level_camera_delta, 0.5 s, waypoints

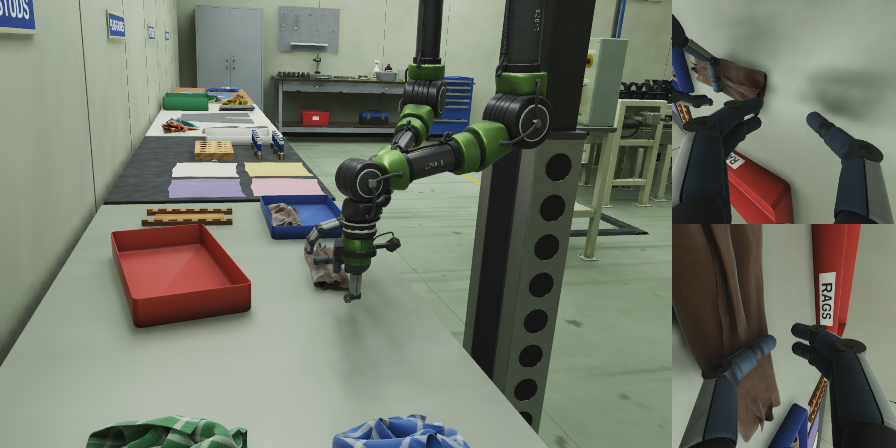R -30 454 1278, -81 55 -18, -54 -83 -12, 16, tips 0 -17 145, 12 17 147, -12 16 146. L 36 442 1088, -12 81 58, 17 59 -79, 50, tips 0 34 145, 12 -33 147, -12 -33 147. Base. Camera 1316, 1 29 96, 100 -4 0

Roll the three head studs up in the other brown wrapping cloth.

R509502504500500501506t500494502i500500500m500500500 L500500500t500500500i500500500m500500500 B500500500
